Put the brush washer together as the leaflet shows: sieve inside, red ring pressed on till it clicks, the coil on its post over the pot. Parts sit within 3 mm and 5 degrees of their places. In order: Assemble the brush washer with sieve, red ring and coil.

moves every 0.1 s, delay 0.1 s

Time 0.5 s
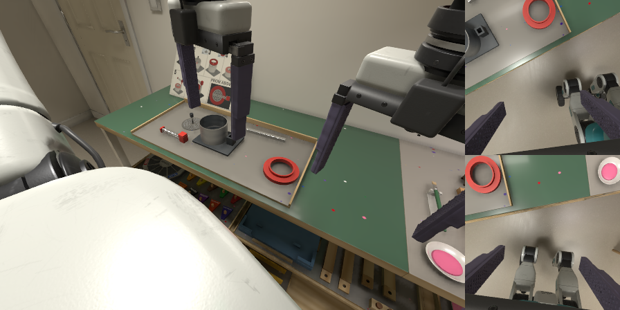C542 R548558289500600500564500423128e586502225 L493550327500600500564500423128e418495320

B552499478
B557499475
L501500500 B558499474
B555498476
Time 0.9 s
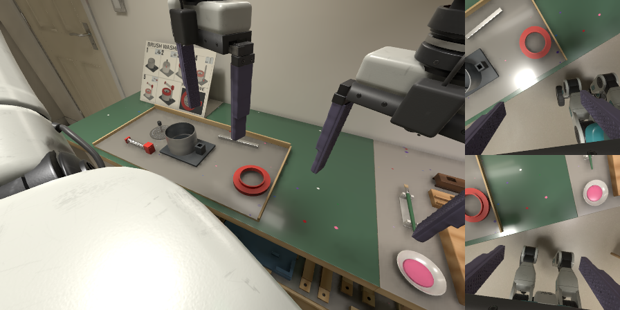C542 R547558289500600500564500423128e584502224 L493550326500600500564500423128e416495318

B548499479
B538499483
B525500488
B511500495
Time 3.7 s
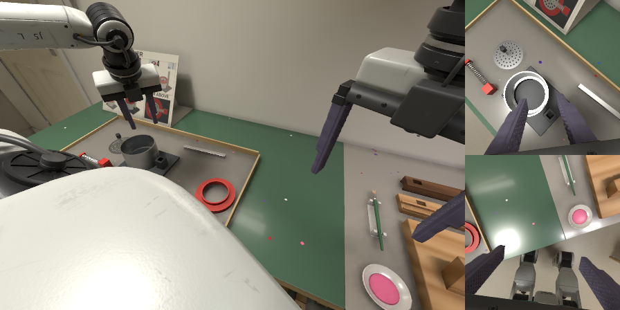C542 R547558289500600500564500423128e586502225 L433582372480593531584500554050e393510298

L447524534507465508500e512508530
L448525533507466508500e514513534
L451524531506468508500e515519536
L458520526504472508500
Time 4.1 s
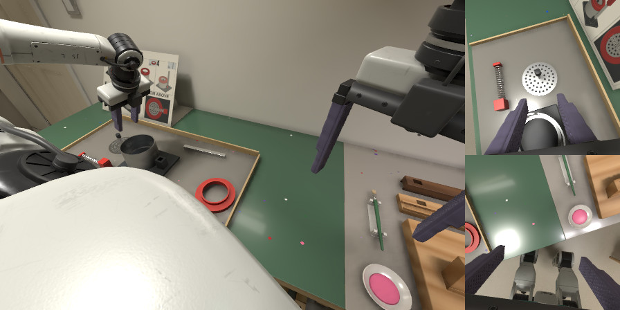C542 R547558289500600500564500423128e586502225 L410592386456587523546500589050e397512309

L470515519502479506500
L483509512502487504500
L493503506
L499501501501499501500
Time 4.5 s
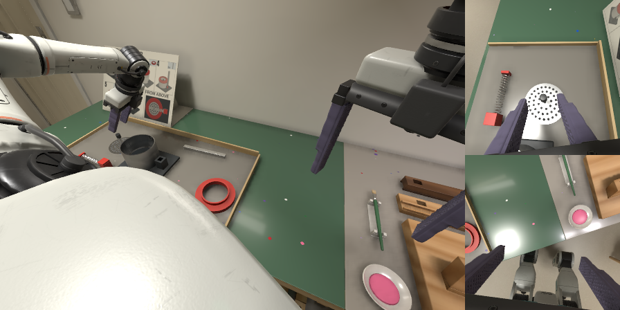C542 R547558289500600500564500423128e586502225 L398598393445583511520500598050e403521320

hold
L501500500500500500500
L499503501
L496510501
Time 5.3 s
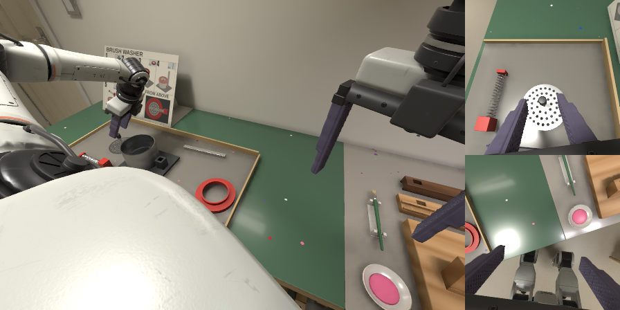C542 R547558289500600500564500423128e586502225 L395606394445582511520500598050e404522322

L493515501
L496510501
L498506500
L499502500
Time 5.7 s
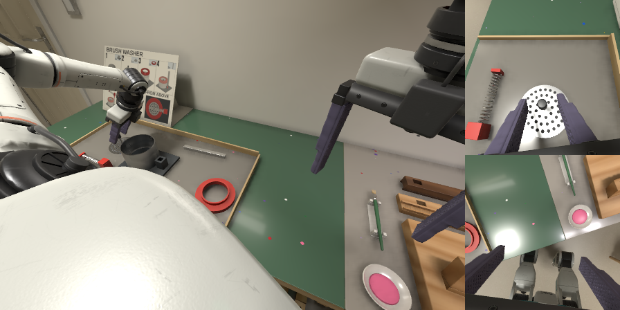C542 R547558289500600500564500423128e586502225 L392612394445582511520500598050e404524323

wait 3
L500500500500500500460
L500500500500500500460
L500500500500500500460
hold
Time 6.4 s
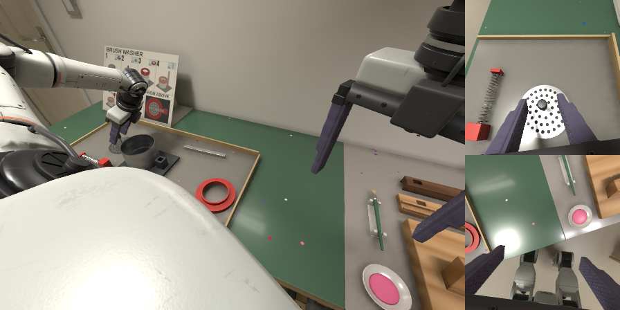C542 R547558289500600500564500423128e586502225 L392612394445582511520500598050e404524323

L500500500500500500460
L500500500500500500477
hold
hold
L500489500
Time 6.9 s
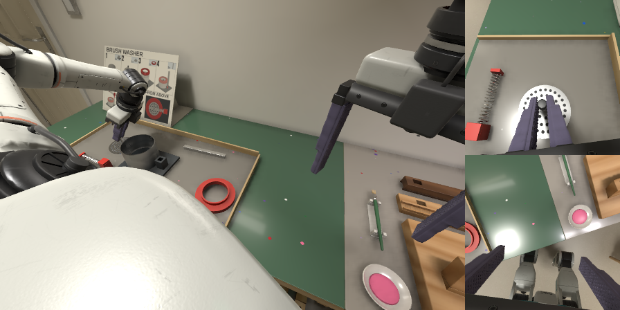C542 R547558289500600500564500423128e586502225 L392612394445582512520500598014e404524323

L500477500
L502462498500499500500
L506452495500497500500e494491490
L516452487500492500500
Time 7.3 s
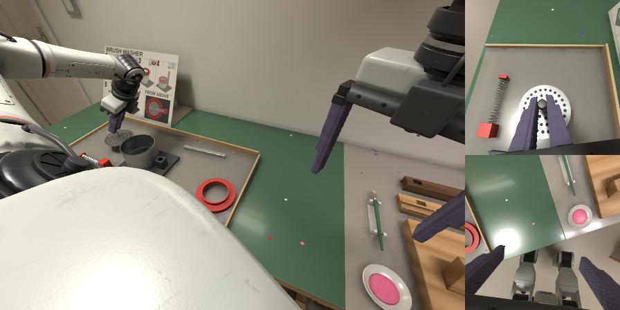C542 R547558289500600500564500423128e586502225 L393600394445583511519500598014e403521321

L526459478500487500500
L535474470499482501500
L542489465499478501500e511505514
L543500465499478500500e514500515
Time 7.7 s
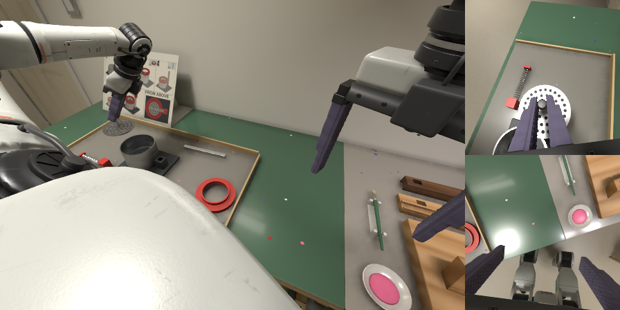C542 R547558289500600500564500423128e586502225 L405584384444583499498499600014e403519320

L540505467499479500500e514497513
L531506474499484500500e512496510
L521505482499489500500e508497506
L510503491
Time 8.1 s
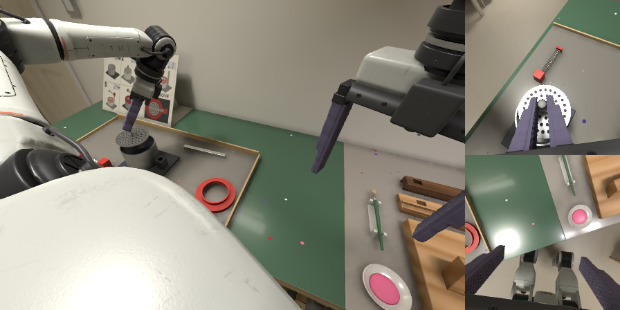C542 R547558289500600500564500423128e586502225 L420585371445582484472500596014e408518325

L503501497
hold
hold
L500507501500499500500e502495500
L500513501e504494501
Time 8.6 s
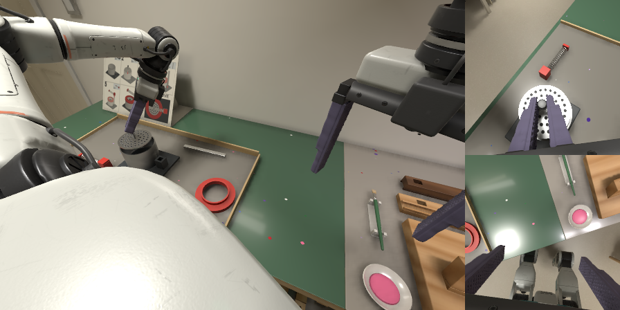C542 R547558289500600500564500423128e586502225 L422586370446582482469500595014e409518326

L500514501501500500500e504496502
L501513500e503496501
L500517500e504498503
L500523500e503504504
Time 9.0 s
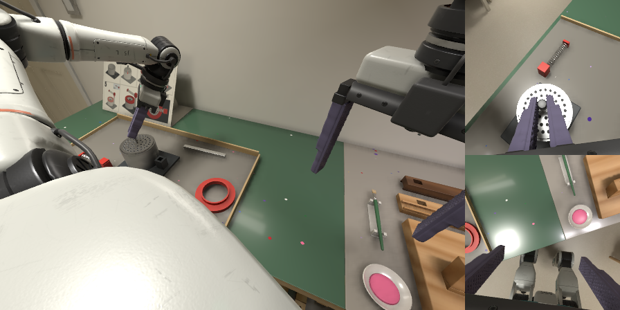C542 R547558289500600500564500423128e586502225 L422592370446582482468499595014e411516327

L500524500
L501522500
L501516500
L500510500
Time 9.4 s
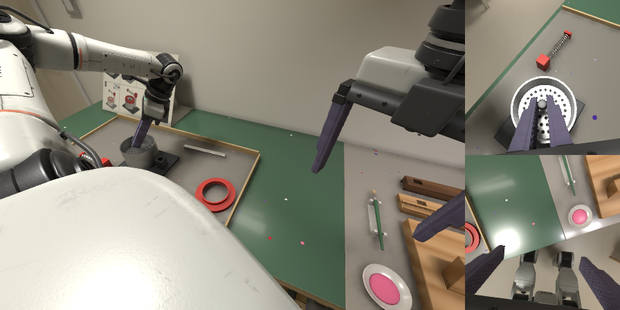C542 R547558289500600500564500423128e586502225 L422601370446582482468500595014e412519329

L500505500
hold
hold
L500502500500500499530
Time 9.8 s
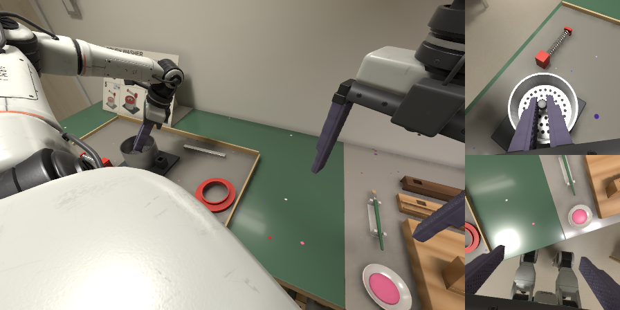C542 R547558289500600500564500423128e586502225 L422604370446582482468500595014e412521330

hold
L500502500500500500500
hold
hold
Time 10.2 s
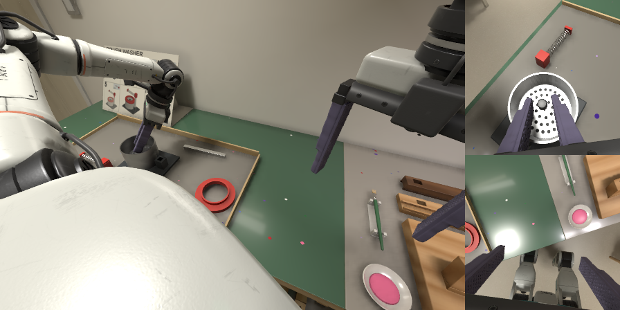C542 R547558289500600500564500423128e586502225 L422604370446583482468500595042e412520329

L500500500
hold
hold
L500488500500500500540
L502474500500500500540
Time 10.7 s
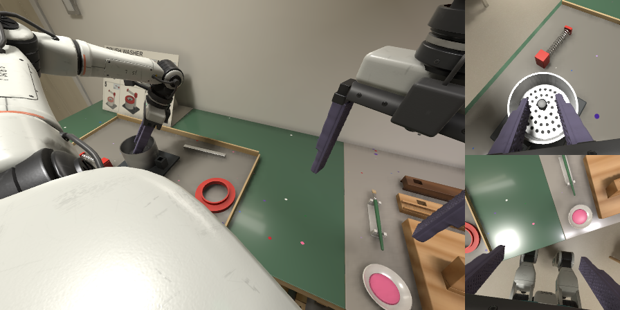C542 R547558289500600500564500423128e586502225 L422604370446583482468500595044e412521329

L508459497500499499540e503473492
L517454493501498497540e510459489
L533467484502496494540e509468491
L548486475503495492540e503488496
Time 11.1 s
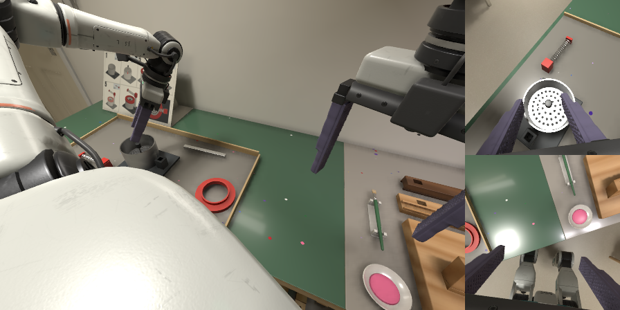C542 R547558289500600500564500423128e586502225 L428587368449584483466499594074e414509326

L553504472503494491500e500501501
L554515471503494490500
L555519471503494489500
L555519471504493489500
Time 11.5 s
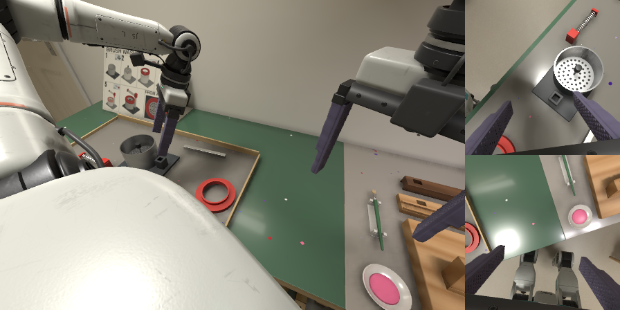C542 R547558289500600500564500423128e586502225 L451589356463591484459499591103e415507326

L555519471504493490500
L555520471505494490500
L554519472505494490500
L550517474504494490500
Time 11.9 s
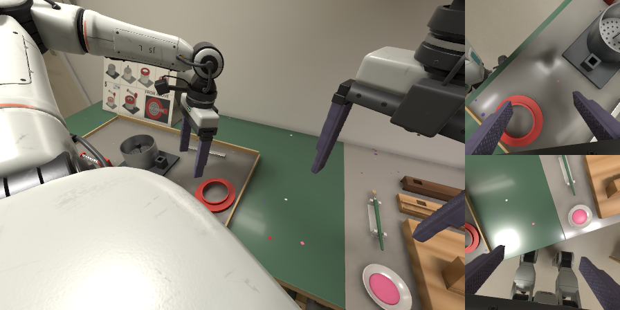C542 R547558289500600500564500423128e586502225 L474597343477597488451499587103e419511331

L540513480503495492500
L528509487502496494500
L515505493501498495500
hold
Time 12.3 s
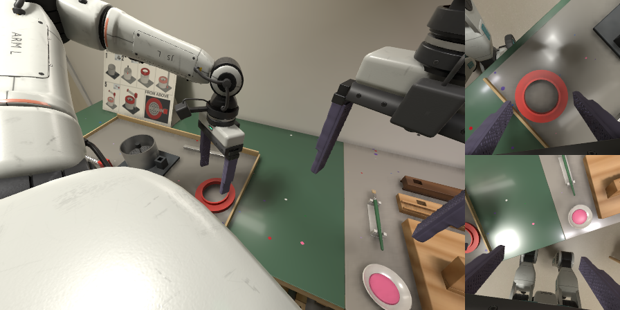C542 R547558289500600500564500423128e586502225 L489602335486599492445499584103e429507335

hold
hold
L500509501
L499517501
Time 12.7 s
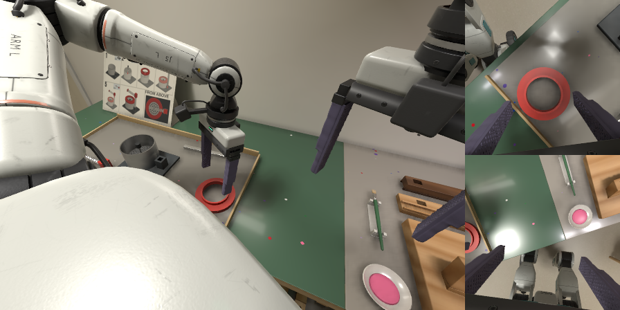C542 R547558289500600500564500423128e586502225 L490602335488599492445500584103e428508335

L498523500
L498525499
L498523499
L498519499
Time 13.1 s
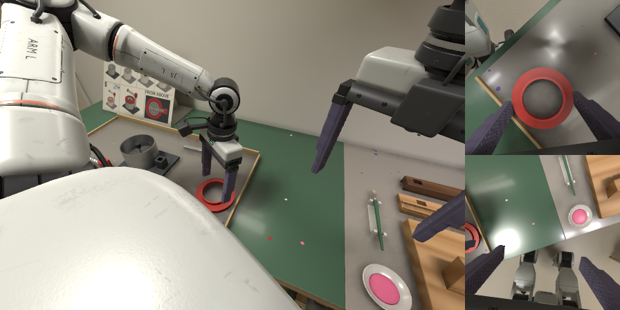C542 R547558289500600500564500423128e586502225 L489613335488599492445500584103e431510337

L499513499
L499507499
L500503500
hold
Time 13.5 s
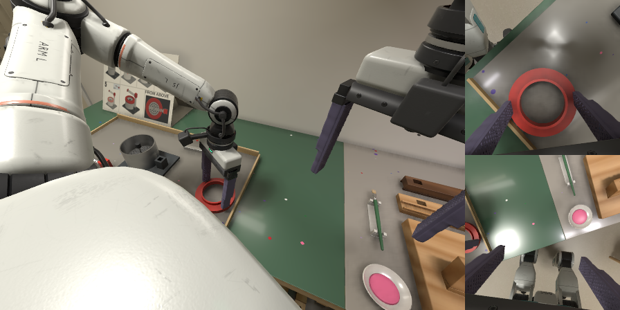C542 R547558289500600500564500423128e586502225 L489618335488599492445500584103e432512338

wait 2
L500500500500500500460
L500500500500500500460
L500500500500500500460
L500500500500500500460
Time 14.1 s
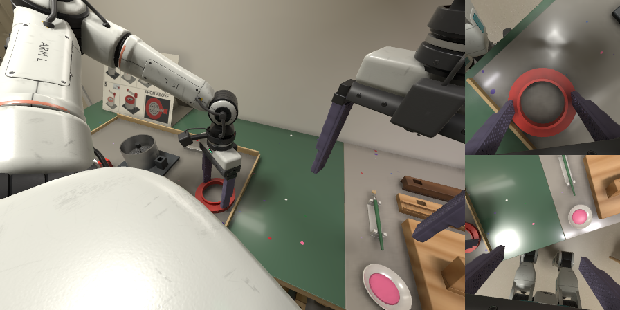C542 R547558289500600500564500423128e586502225 L489618335488599492445500584087e433512338

L500500500500500500490
L500500500500500500490
L500500500500500500490
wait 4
L499488500
L497476501
L490468506
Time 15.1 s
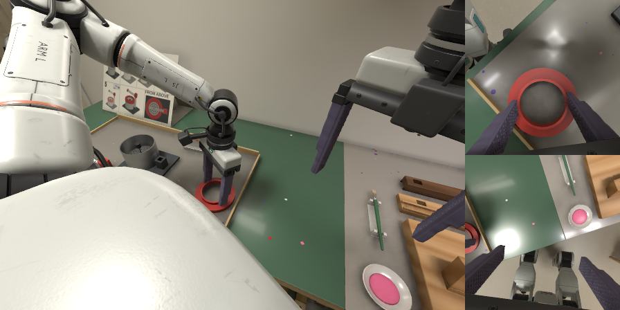C542 R547558289500600500564500423128e586502225 L488616335488599492445500584081e431512338

L481465511500499501500e467512487
L475471514500500501500e468509484
L470482515e478489480
L467488517e484476477
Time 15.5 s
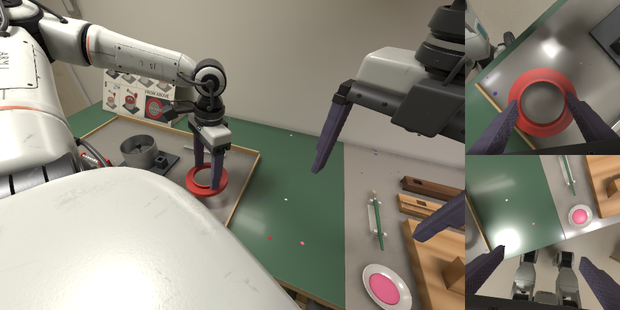C542 R547558289500600500564500423128e586502225 L482602339489599492445501584081e418515332

L463489520e485475475
L456488525
L450486528
L448485528
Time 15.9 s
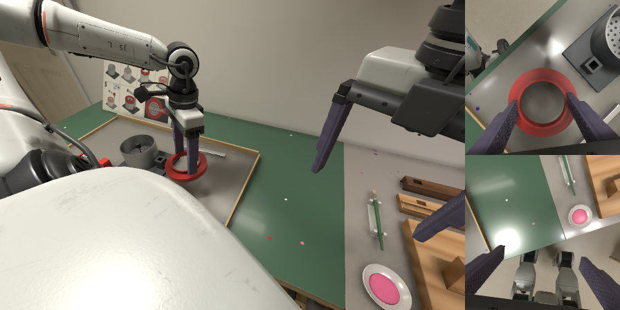C542 R547558289500600500564500423128e586502225 L465597347488599492445501584081e410505320

L449486528
L449486528
L449487528
L450491527500500501500
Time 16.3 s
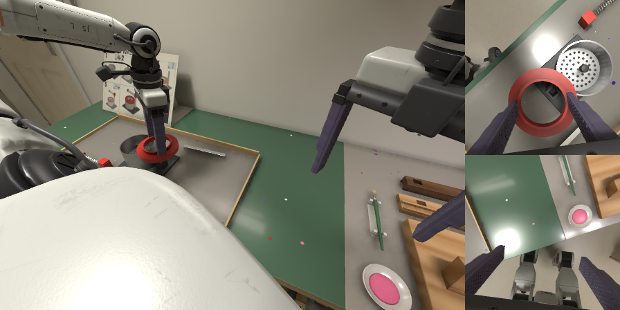C542 R547558289500600500564500423128e586502225 L443591360489599491445501584081e405500310

L457498523
L472508516
L486511509
L495506504
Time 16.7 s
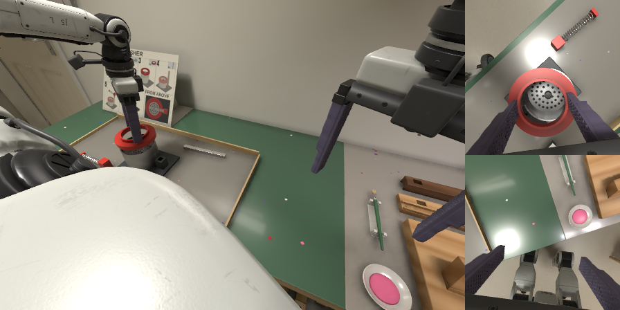C542 R547558289500600500564500423128e586502225 L425590369489599491445501583081e403502309

hold
hold
L500508500
L500515500501500500500
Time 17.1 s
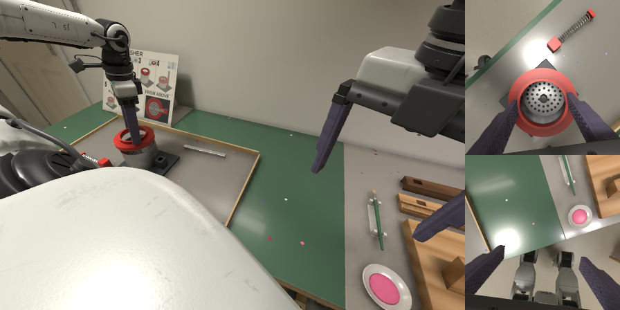C542 R547558289500600500564500423128e586502225 L423591370488599491445500584081e403502310

L500516501
L500513500
L500512500
L500512500
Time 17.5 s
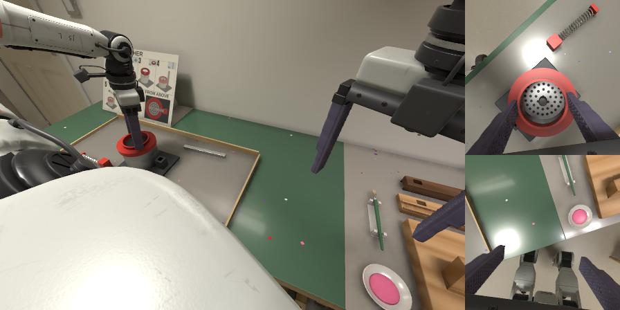C542 R547558289500600500564500423128e586502225 L423598370488599492445500584081e403504311

L500514500
L500518500
hold
hold
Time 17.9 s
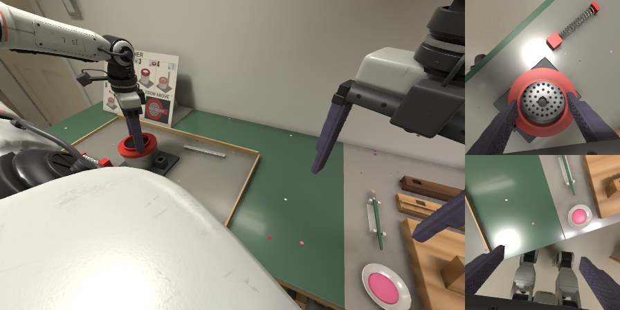C542 R547558289500600500564500423128e586502226 L423599371488599492445499584082e403505313

L500511499
L500505499
L500501499
L500498499
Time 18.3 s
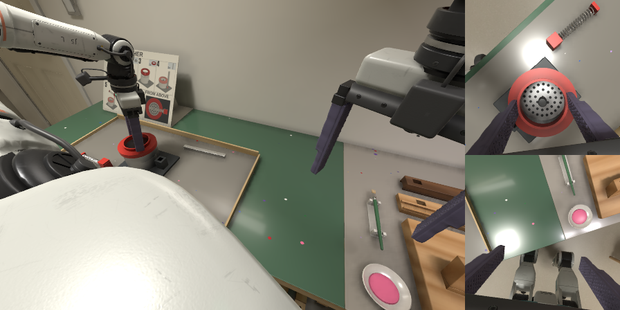C542 R547558289500600500564500423128e586502225 L423599371488599492445500584081e403504312

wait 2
L500497499
hold
L500497499500500500522
hold
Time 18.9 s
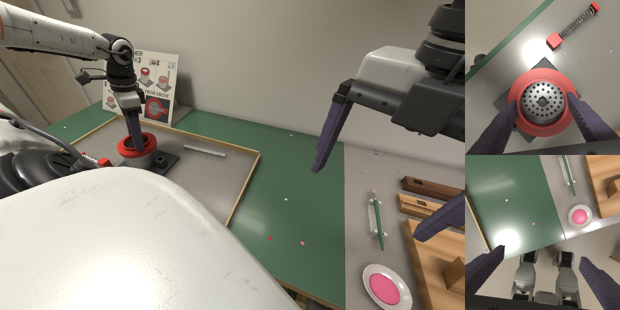C542 R547558289500600500564500423128e586502225 L423599370488599493445499584081e403504311

hold
L501499500
hold
hold
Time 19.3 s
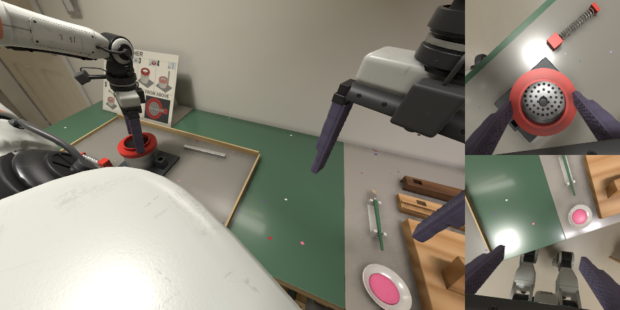C542 R547558289500600500564500423128e586502225 L423598370488599493445500584103e403504311

hold
L501488501500500499460
L504478503501502497460
L516482509505510490460
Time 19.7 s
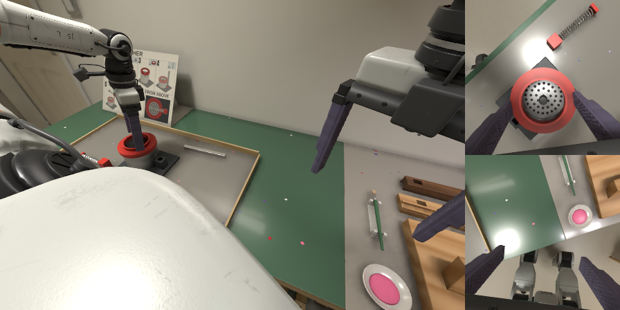C542 R547558289500600500564500423128e586502225 L424595370489599493445500584103e403504311

L528493515509518483460
L534503517510521478460
L537508517508522476462
L537510516506522475500
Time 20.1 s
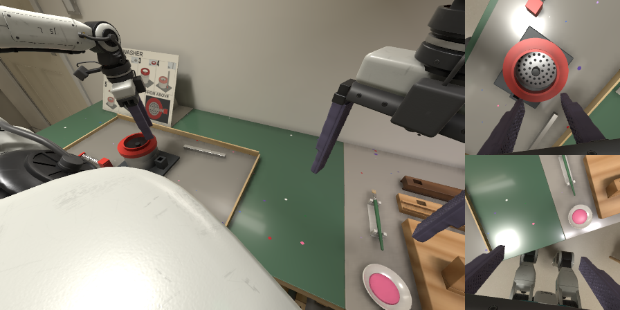C542 R547558289500600500564500423128e586502225 L436593377515599505469500595051e398507306

L537510515504523475500
L537510513502523475500
L536510512500522475500
L534513511498521475500
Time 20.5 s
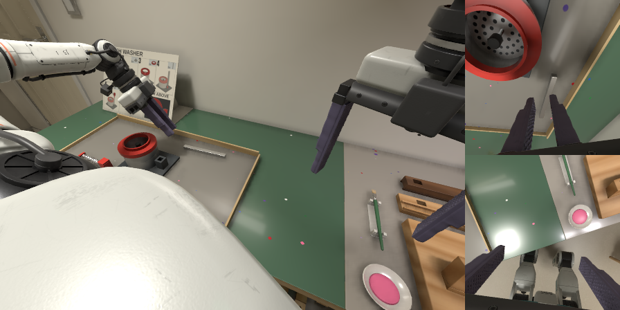C542 R547558289500600500564500423128e586502225 L452597383552585497504501600025e396522313

L531515509497520477500
L523517507498515483500
L513516504499509490500
L505510501
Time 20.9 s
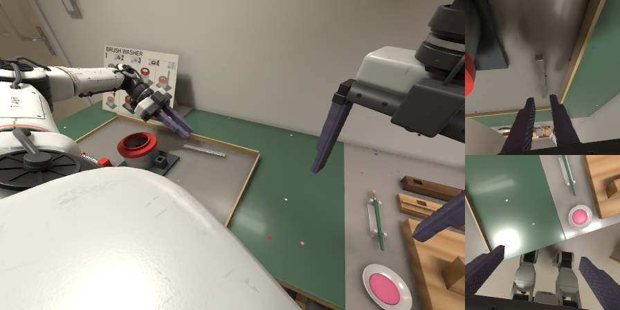C542 R547558289500600500564500423128e586502225 L464604386572566478530500595025e408537328

L501504500500501500500
L499501500
hold
L500501500
L503507499
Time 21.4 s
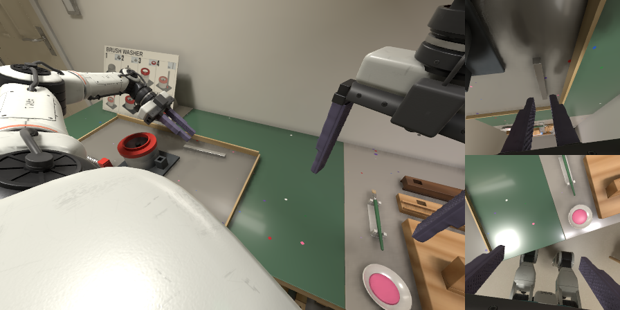C542 R547558289500600500564500423128e586502225 L465605387572565476532500595025e411539331

L506514498500499500500
L509520498
L511522498
L510521497
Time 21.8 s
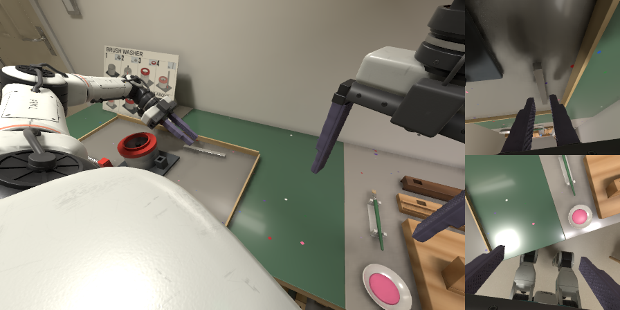C542 R547558289500600500564500423128e586502225 L467611386573564476531500595025e412540332

L508517497
L505512498
L503506499
L501503500
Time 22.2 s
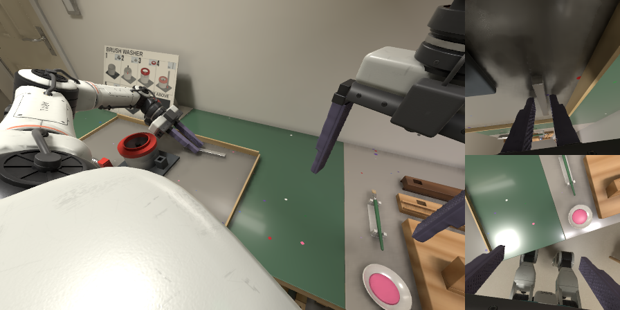C542 R547558289500600500564500423128e586502225 L471618385573564476531500595025e414542334

hold
hold
hold
L500500500500500499475
hold
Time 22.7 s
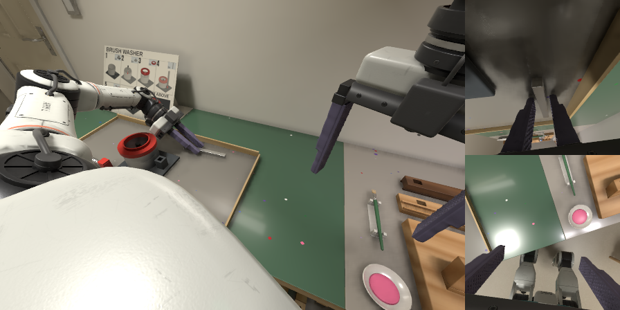C542 R547558289500600500564500423128e586502225 L471619385572565476531500595025e414542334

hold
hold
hold
hold
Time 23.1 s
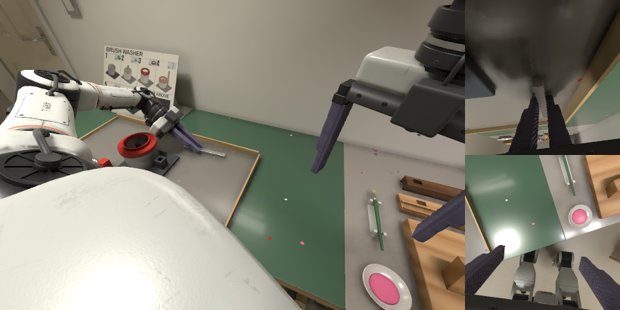C542 R547558289500600500564500423128e586502225 L471619385572565476531500595013e414542334

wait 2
L497491497501500504500
L494481493503501510500
L488474488507501520500
L482473483510502528500
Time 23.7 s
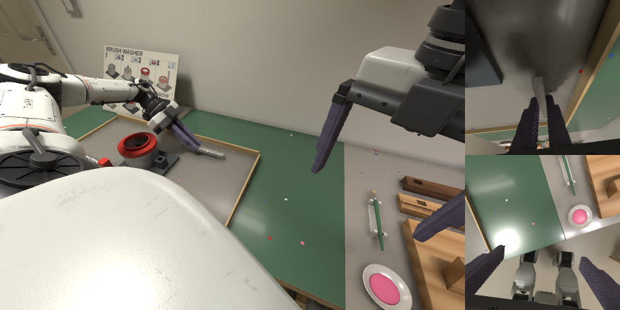C542 R547558289500600500564500423128e586502225 L469614382564574478532501595013e410539331

L478471482511502532500
L477471482511502534500e488488485
L477470483512502534500
L477469483512502534500
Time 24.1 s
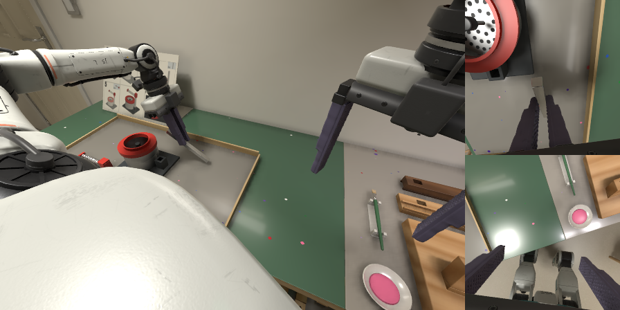C542 R547558289500600500564500423128e586502225 L460601375520598493534500594013e401529321

L476468482511502534500
L478469483511502532500
L483477488508501524500
L489487492505501515500
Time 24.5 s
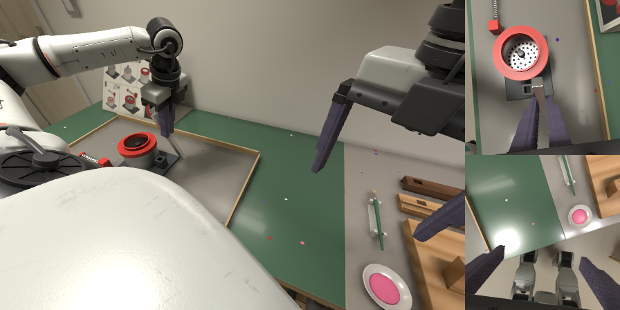C542 R547558289500600500564500423128e586502225 L450587368473596512537499593013e403528323

L492492493503500511500
L493492494503500511500e507499507
L493491494503501511500e507489505
L493492494503500510500e507482503
